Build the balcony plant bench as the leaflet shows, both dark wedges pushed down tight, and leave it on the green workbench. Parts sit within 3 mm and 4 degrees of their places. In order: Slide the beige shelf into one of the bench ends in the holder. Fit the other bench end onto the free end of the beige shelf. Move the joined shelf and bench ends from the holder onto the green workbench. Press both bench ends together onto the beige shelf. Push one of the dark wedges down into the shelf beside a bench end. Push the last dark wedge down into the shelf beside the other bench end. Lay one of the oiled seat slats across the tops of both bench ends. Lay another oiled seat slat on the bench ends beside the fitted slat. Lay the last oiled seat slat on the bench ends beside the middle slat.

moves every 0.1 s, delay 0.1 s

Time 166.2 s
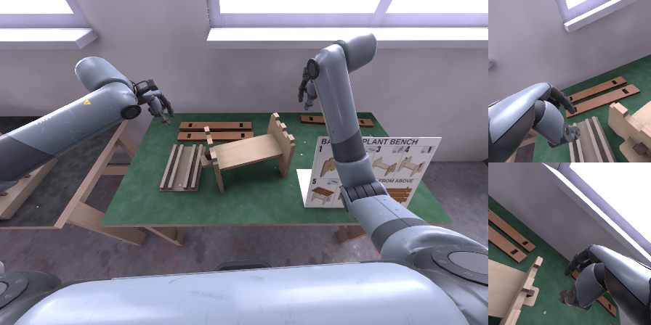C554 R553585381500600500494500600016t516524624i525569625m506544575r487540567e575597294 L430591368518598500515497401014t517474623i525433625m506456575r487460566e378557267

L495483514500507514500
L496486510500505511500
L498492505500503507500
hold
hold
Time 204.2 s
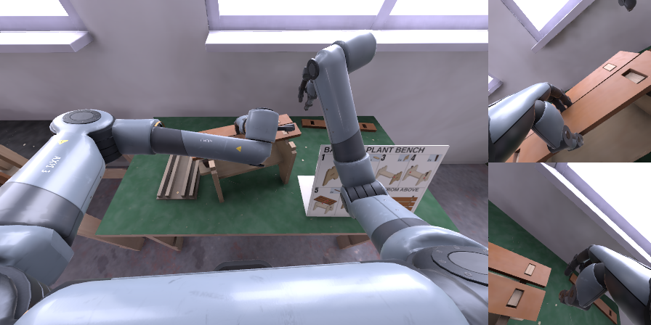C554 R553585382500600500494500600016t516524624i525569625m506544575r487540567e575597294 L502609358496599513531513406055t517490624i527419625m506418625r484418621e423557307

Lt500501500i500498500m500498500r500498500
Lt500501500i500498500m500498500r500497500
Lt500506500i501495500m500495500r499494500
Lt500507500i501493500m500493500r499493500
Lt500504500i500496500m500496500r500497500
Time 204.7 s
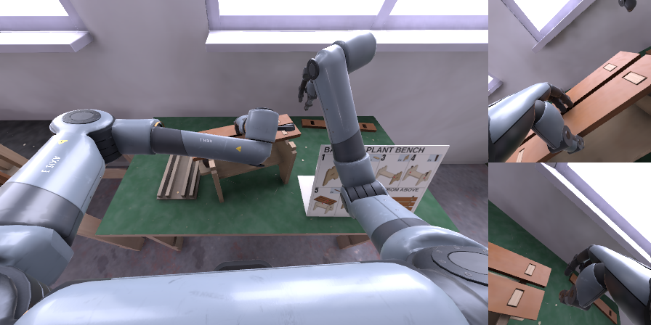C554 R553585382500600500494500600016t516524624i525569625m506544575r487540567e575597294 L502609358496599513531513406065t517495624i527414625m506412625r484411621e423557308

Li500496500
L500499500
L500493499
L502486496
L506490490t500499500e504494502
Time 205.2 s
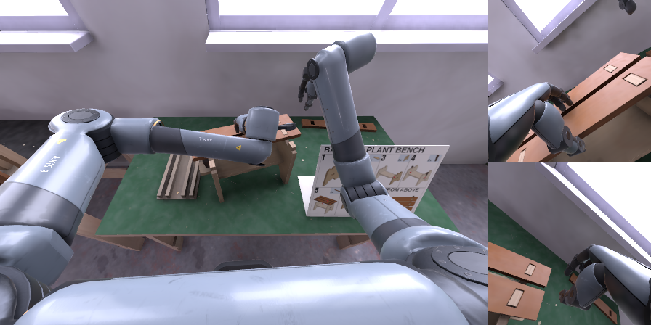C554 R553585382500600500494500600016t516524624i525569625m506544575r487540567e575597294 L503606357496599513531514406069t517496624i527411625m506411625r484411621e423556308

L508498486
L506505489i500501500
L503508495
L501510499
L500509500
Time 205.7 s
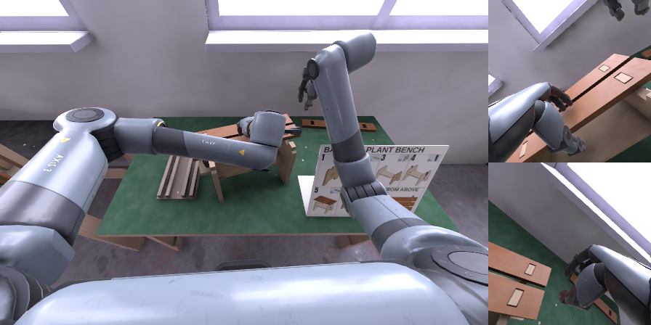C554 R553585382500600500494500600016t516524624i525569625m506544575r487540567e575597294 L505608353496599513531514406068t517496624i527411625m506411625r484411621e425556308

L499506500
L500501500t500503500i500497500m500497500r500497500
L500492500m500496500
L499481502
L498470505t500505500i500495500m500495500r500495500e496485501
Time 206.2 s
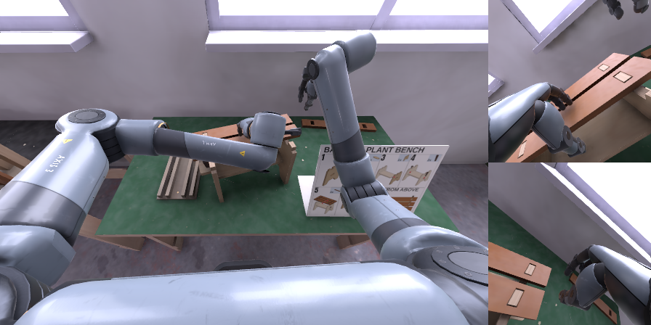C554 R553585382500600500494500600016t516524624i525569625m506544575r487540567e575597294 L505605353496599513531514406073t517498624i528409625m506407624r483408621e425556308

L497465507e496482501
L497466508e498484501
L498473507e500487501
L499484505
hold
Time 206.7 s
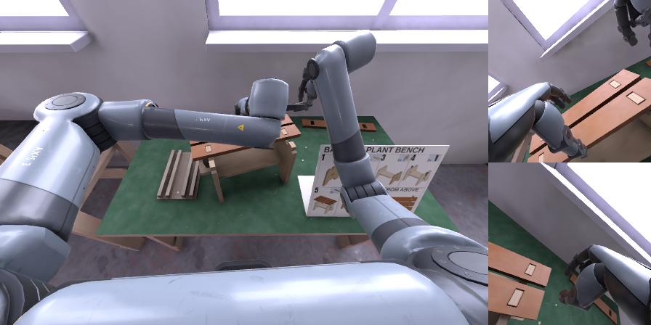C554 R553585382500600500494500600016t516524624i525569625m506544575r487540567e575597294 L504590357496599513531514406082t517503624i528404625m506404625r483404621e424548309

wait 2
B500500498
B500500492
B500500483
B500500473
R502500499 B500500465
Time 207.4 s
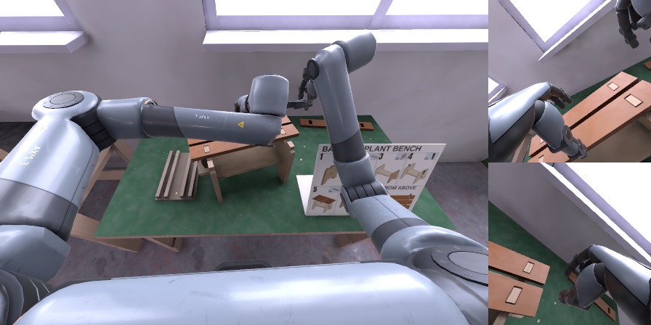C554 R553585382500600500494500600016t516524624i525569625m506544575r487540567e577597293 L504590357496599513531513406082t517503624i528404625m506404625r483404621e426548310

B500500458
R502500499 B500500451
L501500499 B500500444
B500500437
B500500433
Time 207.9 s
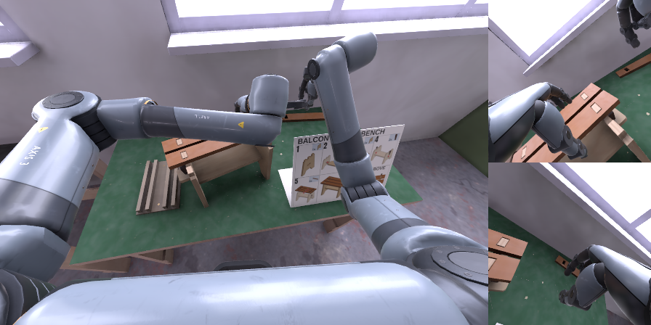C554 R554585381500600500494500600016t516524624i525569625m506544575r487540567e578597292 L504590357496599513531513406082t517503624i528404625m506404625r483404621e427548311

L501499500 B500500428
R501500499 L501499500 B500500423
B500500420
B500500419
R500499500 B500500417
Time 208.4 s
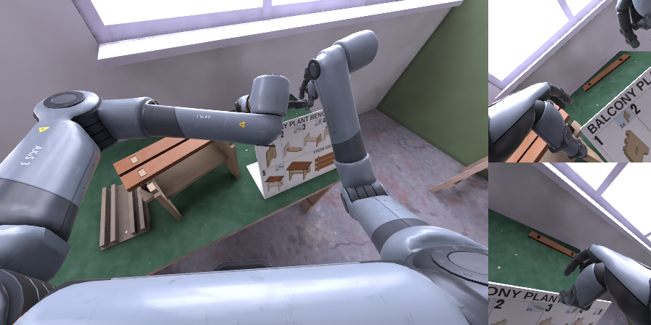C554 R554585381500600500494500600016t516524624i525569625m506544575r487540567e578597292 L505590357496599513531513406082t517503624i528404625m506404625r483404621e428548311

B500500416
B500500417
B500500418
B500500421
B500500424
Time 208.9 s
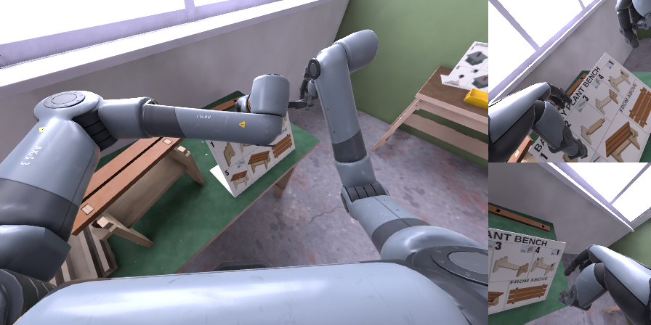C554 R554585381500600500494500600016t516524624i525569625m506544575r487540567e578597292 L505590357496599513531514406082t517503624i528404625m506404625r483404621e427548311

B500500430
B500500435
B500500440
B500500446
R499500500 B500500454
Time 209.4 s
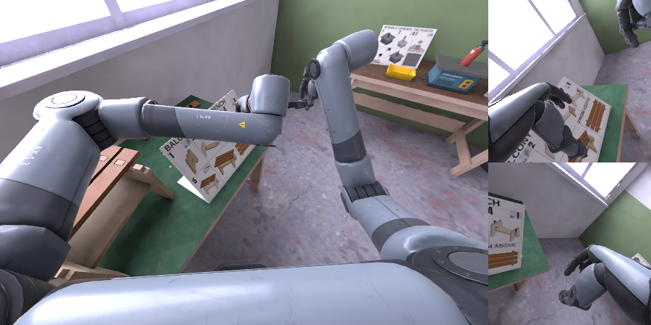C554 R554585381500600500494500600016t516524624i525569625m506544575r487540567e577597293 L505590357496599513531514406082t517503624i528404625m506404625r483404621e426548310

L499500500 B500500462
R498500500 L498500500 B500500470
B500500478
R498499500 B499500487
R498499500 L498500500 B500500495
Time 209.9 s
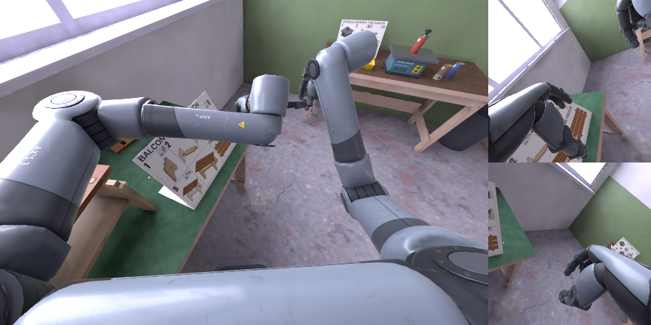C554 R553585382500600500494500600016t516524624i525569625m506544575r487540567e575597294 L504590357496599513531514406082t517503624i528404625m506404625r483404621e425548309

B507500500
B517500501
B528500501
B539500501
B548500500
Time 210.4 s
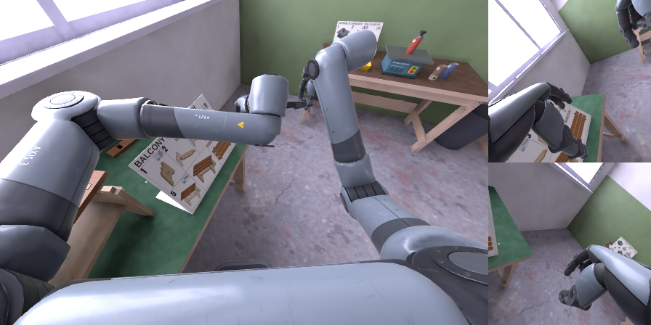C554 R553585382500600500494500600016t516524624i525569625m506544575r487540567e575597298 L504590357496599513531514406082t517503624i528404625m506404625r483404621e424548312

L500501502 B555500500
B559500500
B561500500
B561500499
B559500499
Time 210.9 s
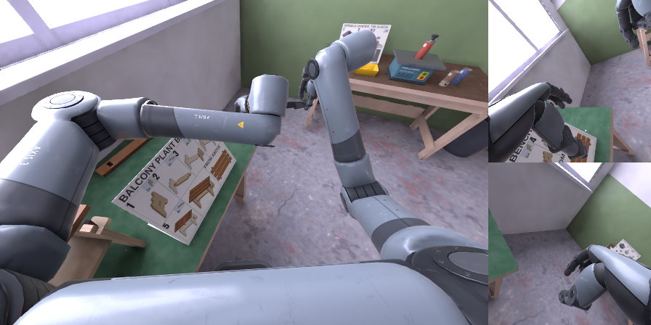C554 R553585382500600500494500600016t516524624i525569625m506544575r487540567e575597298 L504590357496599513531514406082t517503624i528404625m506404625r483404621e424548312

B553500500
B547500500
B538500500
B528500500
B517500500
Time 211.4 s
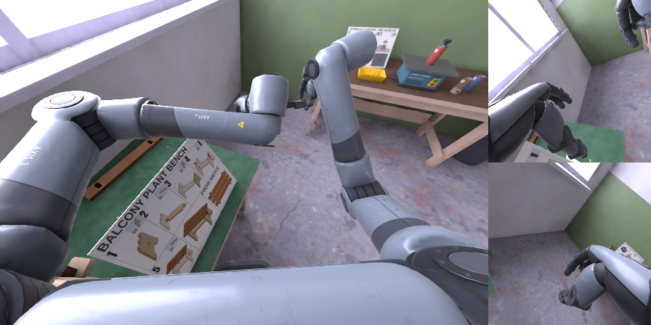C555 R553586381500600500494501600016t516524624i525569625m506544575r487540567e575596295 L504590357496599513531513406082t517503624i528404625m506404625r483404621e424548309

B506500502
B500500513
B499500531
R498499499 L498499499 B500500549
R495501503 L496501502 B500500560
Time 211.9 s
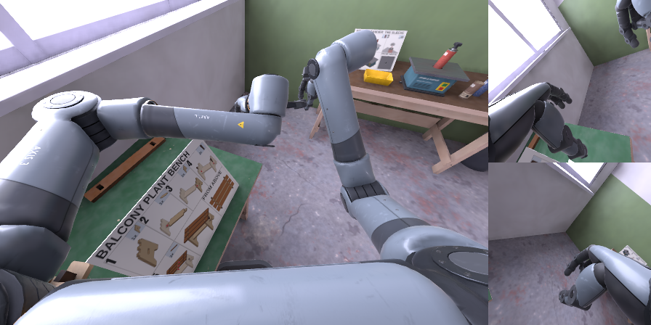C554 R553585382500600500494500600016t516524624i525569625m506544575r487540567e573597297 L504590357496599513531514406082t517503624i528404625m506404625r483404621e421548308

L496501502499499499500 B500500561
B500500555
B500500540
R503499497 L503499498 B500500520
R504500499
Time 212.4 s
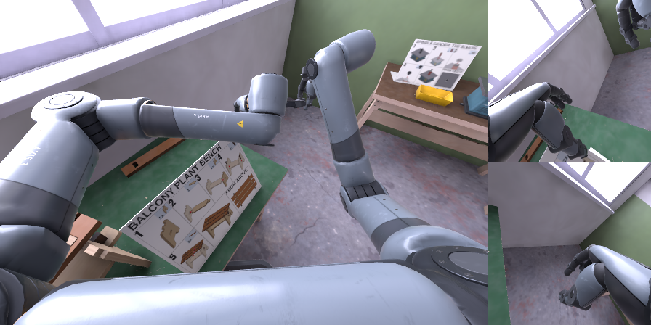C554 R553585382500600500494500600016t516524624i525569625m506544575r487540567e576597295 L504590357497599512532513406082t517503624i528404625m506404625r483404621e424548309

R504501500 L503501501
hold
hold
hold
hold
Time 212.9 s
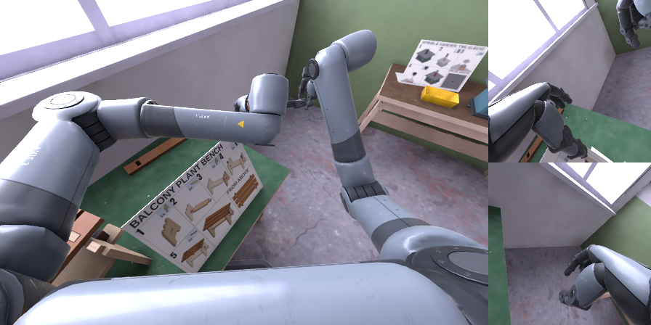C554 R553585382500600500494500600016t516524624i525569625m506544575r487540567e575597294 L504590357496599512532513406082t517503624i528404625m506404625r483404621e424548309

hold
L499498501
L491485503500499500500
L481471506499497500500
L470467509499496499500
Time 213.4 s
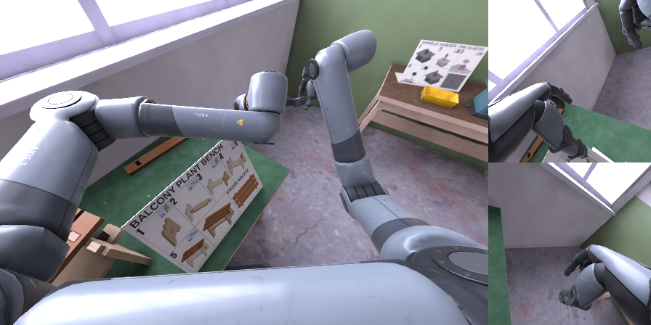C554 R553585381500600500494500600016t516524624i525569625m506544575r487540567e575597294 L501586358496599512533513407082t517503624i528404625m506404625r483404621e421546308

L462474512499495499500
L457494515498494499500e472495488
L456514516498494499500
L457526515499494500500
L458530515499494500500
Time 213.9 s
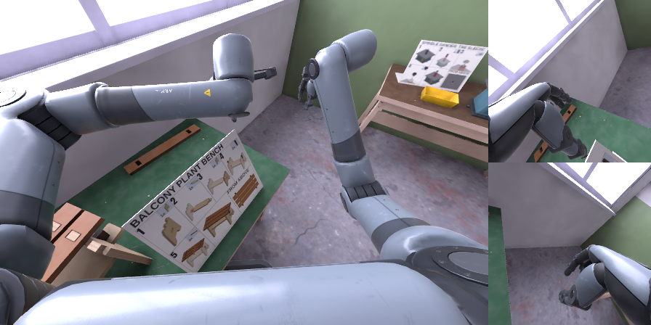C554 R553585382500600500494500600016t516524624i525569625m506544575r487540567e575597294 L480582365497600509543509410082t517503624i528404625m506404625r483404621e407546301

L458530515499494499500
L457530515499494499500e479508485
L458530514499494499500e482507486
L458530514499494499500e484509486
L458531515499495500500e486509487
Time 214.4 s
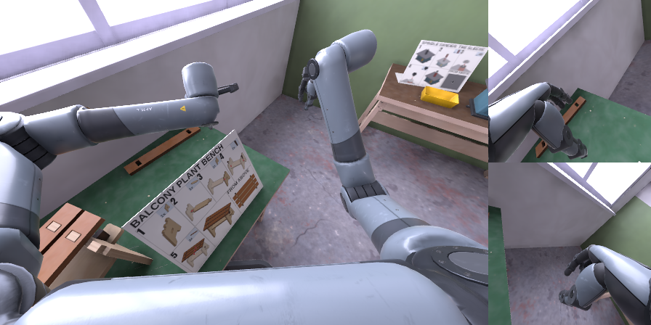C554 R553585382500600500494500600016t516524624i525569625m506544575r487540567e575597294 L457598372498600506553506415082t517503624i528404625m506404625r483404621e397551293

L458531515499495500500e488509488
L458530514499494499500e490507490
L458529514499494499500
L458529515499494499500
L458530515499494499500
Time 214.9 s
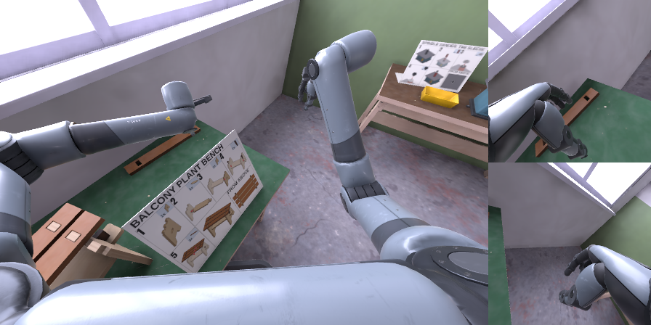C554 R553585382500600500494500600016t516524624i525569625m506544575r487540567e575597294 L434615380499600503561503421082t517503624i528404625m506404625r483404621e392556288

L458530514500494499500
L458531515500494500500
L459530515499494500500e504509501
L459530514499494499500e506509504
L460528515500495499500e508512505
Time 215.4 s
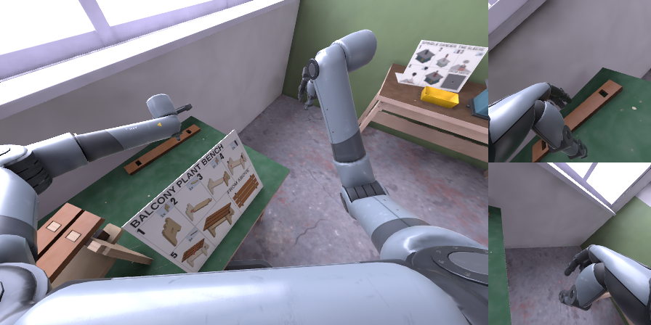C554 R553585382500600500494500600016t516524624i525569625m506544575r487540567e575597294 L411632388500600501570501428082t517503624i528404625m506404625r483404621e393562288

L461528514499495500500e511512505
L467523511500495500500
L475518509500496500500
L487510505
hold
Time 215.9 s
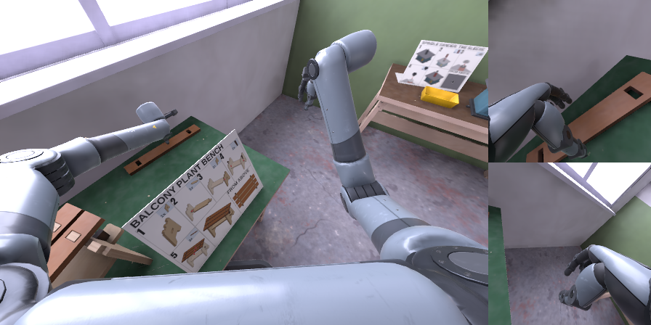C554 R553585381500600500494500600016t516524624i525569625m506544575r487540567e575597294 L394644393501600499575499434082t517503624i528404625m506404625r483404621e399567291

hold
hold
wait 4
L501499500
hold
hold
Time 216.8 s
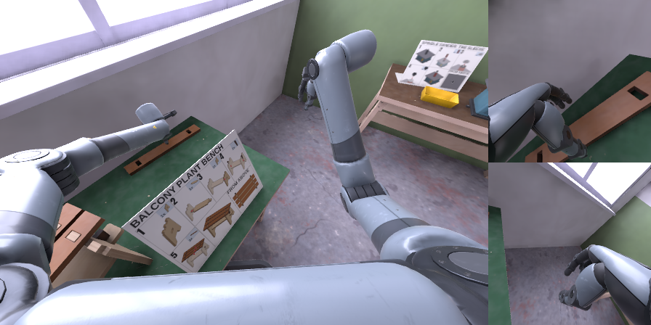C554 R553585382500600500494500600016t516524624i525569625m506544575r487540567e575597294 L394644394501600500575499434082t517503624i528404625m506404625r483404621e399567291

hold
L501514500t500499500r500503500
L501527501t500493501i500504500m500502500r501506500
L501531501t500498500i500502500r500501500
L501526501t500496500i500504500m500505500r500503500
L501522500t500499500i500501500m500501500
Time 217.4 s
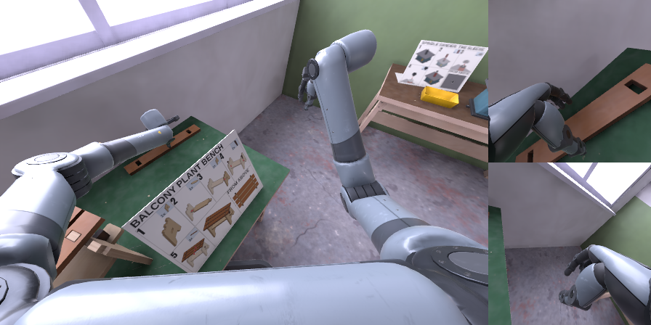C554 R553585381500600500494500600016t516524624i525569625m506544575r487540567e575597294 L394654394501600499575499434076t517499624i528407625m506406625r483407621e405574293

L500517500t500489500i499507500m500504500
L500510500t500500499i500502500m500502500
Lt500496500i500503500m500503500
Lt500504500i500498500m500501500
Lt500498500i500502500m500503500r500502500
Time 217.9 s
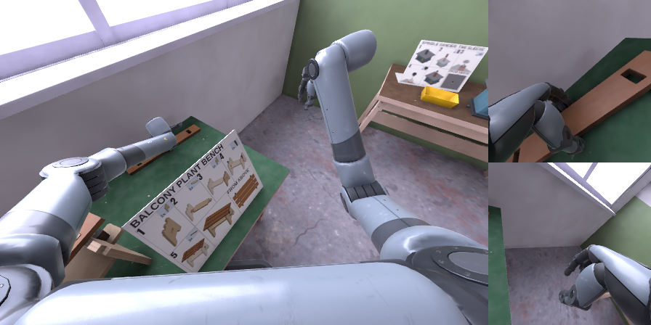C554 R553585382500600500494500600016t516524624i525569625m506544575r487540567e575597294 L394661394501600500575499434067t517494624i527412625m506410625r484410621e408577294

Lt500497500i500504500m500505500r500505500
Lm500505500
Lt500496500i500504500m500505500r500505500
Li500504500m500505500r500505500
Lt500497500i500505500m500505500r500505500
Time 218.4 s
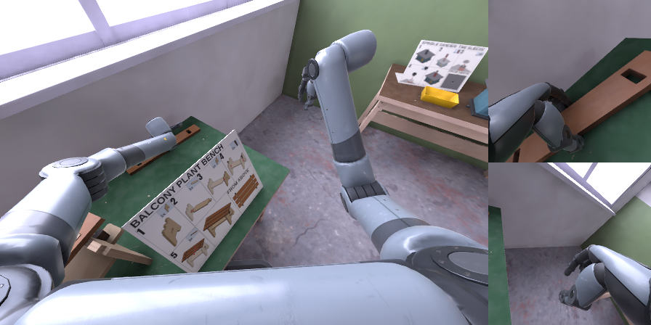C554 R553585382500600500494500600016t516524624i525569625m506544575r487540567e575597294 L394661394501600500575499434057t517490624i527417625m506417625r484416621e408577294

L500500499t500501500i500501500m500499500r500505500
Lt500490499i500504499m500502499r500501500
Lt501477497i499510499m500505499r500502500
Lt502468494i499515498m500509498r500504499
Lt502470494i499515498
Lt503469493i499518497m500511498
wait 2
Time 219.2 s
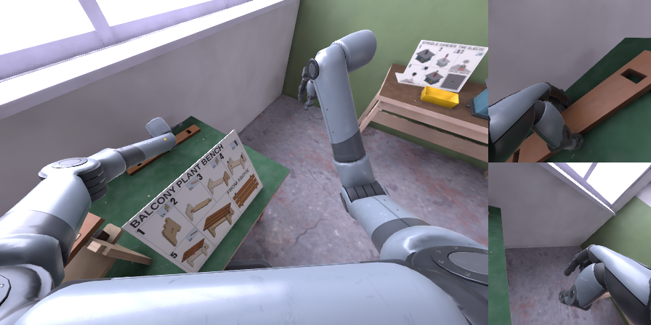C554 R553585382500600500494500600016t516524624i525569625m506544575r487540567e575597294 L394661394501600500575499434052t517487624i527419624m506418624r484418621e408577294

hold
R501496499 L500488500
R501492499 L501477500
R501489499 L501470499e483481497
R501488499500501501500 L503469495
R500488499 L506464489
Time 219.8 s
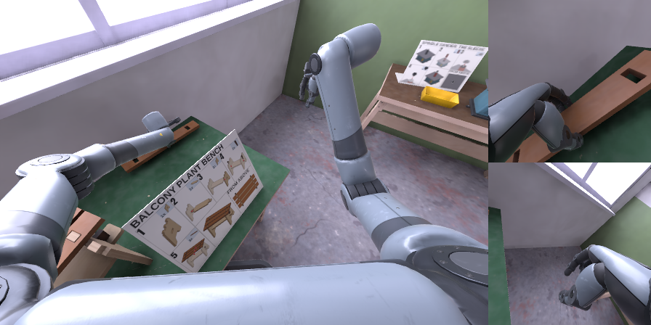C554 R553581381500600500494500600016t516524624i525569625m506544575r487540567e575595296 L395650393500600500575500434052t517487624i527419624m506419624r484418621e401570292

R500489499500500500500 L510460483
R500488499 L512457479
R500488499 L514456477e477475484
R501493499 L514456477e480473484
L514456478
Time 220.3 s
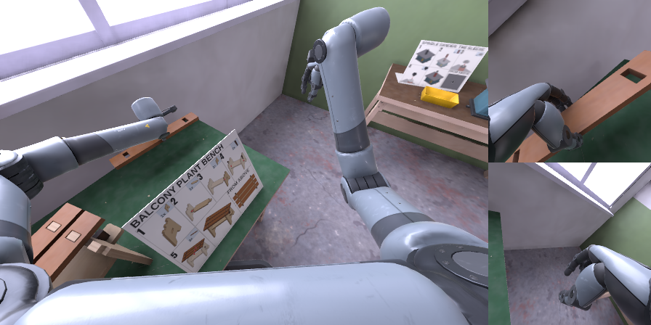C554 R553576381500600500494500600016t516524624i525569625m506544575r487540567e575592299 L401628383500600500575500434052t517487624i527419624m506419624r484418621e388558283

L514455477
L514456477
L514456478
L514456477
L514456477
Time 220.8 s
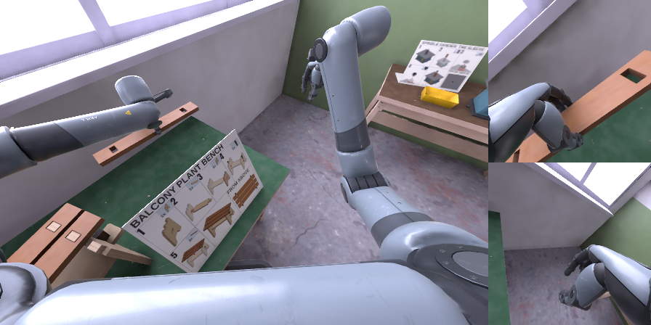C554 R553576381500600500494500600016t516524624i525569625m506544575r487540567e575592299 L409605370500600500575500434052t517487624i527419624m506419624r484418621e381547275

L514457478e495478490
L512463481
L509471485
L505484492
hold
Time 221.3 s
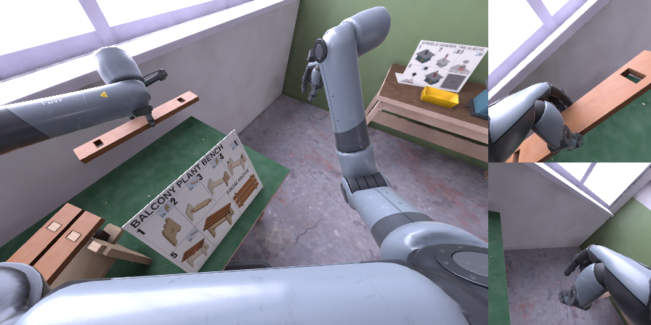C554 R553576381500600500494500600016t516524624i525569625m506544575r487540567e575592299 L414589362500600500575500434052t517487624i527419624m506419624r484418621e379540271

L500499500
hold
hold
hold
hold
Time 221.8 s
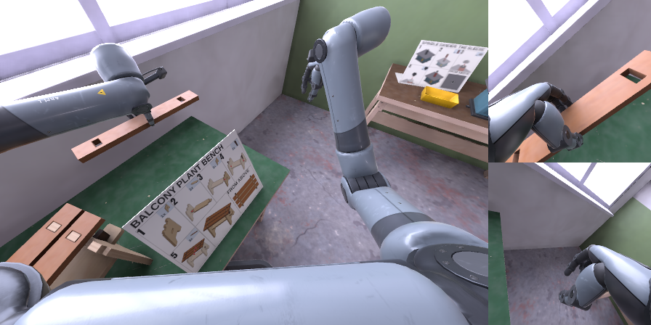C554 R553576381500600500494500600016t516524624i525569625m506544575r487540567e575592299 L414589362501600499575499434052t517487624i527419624m506419624r484418621e379540271

hold
R500499499
hold
R501499499
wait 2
R500500500
B499500504
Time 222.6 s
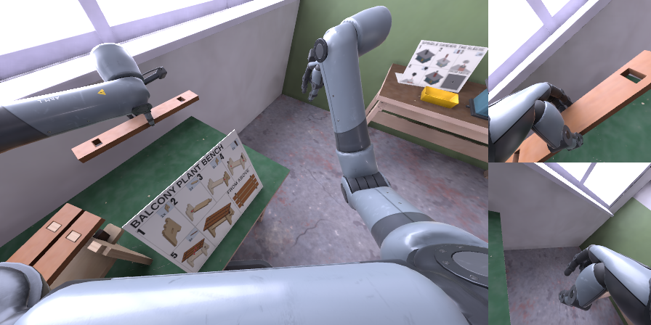C554 R553576381500600500494500600016t516524624i525569625m506544575r487540567e575592298 L414589362501600499575499434052t517487624i527419624m506419624r484418621e379540271

B498500511
B497500521
B496500531
R498499499 L498499499 B494500539
L498499499 B492500546
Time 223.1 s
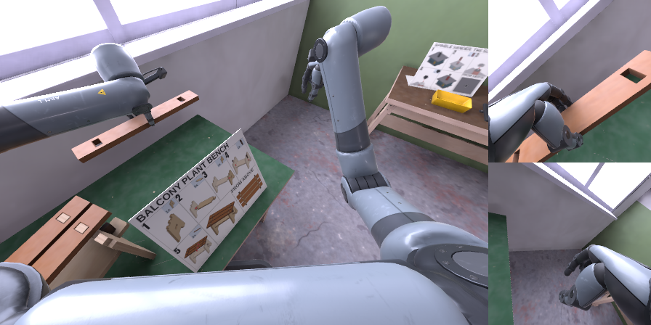C554 R553576381499600500494500600016t516524624i525569625m506544575r487540567e573592299 L414589362500600499575499434052t517487624i527419624m506419624r484418621e378540268

R499499499 B491500552
L500498498 B491499559
R499499499 L500498498 B490499565
B489499570
L499499499 B488499574
